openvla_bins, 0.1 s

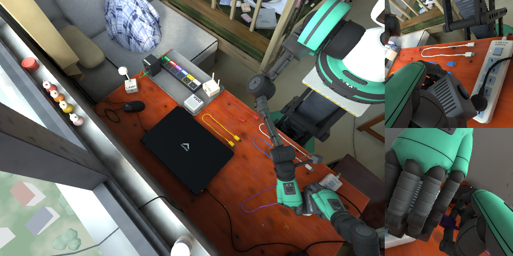R 379 281 723, 36 57 73, -5 80 -60, 4, tips 17 35 105, 18 63 108, 7 45 63, -10 43 56, -22 42 51. L 447 269 694, 2 42 91, -4 91 -42, 69, tips 17 -6 124, 22 -90 126, 5 -90 125, -12 -90 122, -26 -92 108. Base. Camera 878, -3 -41 -91

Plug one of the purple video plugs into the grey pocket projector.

128 128 128 128 128 128 0 128 128 128 128 128 128 128 128 128 128 128 128 128 128 128 128 128 128 128 128 128 144 128 128 128 128 128 128 128 128 128 128 128 128 127 128 128 128 128 128
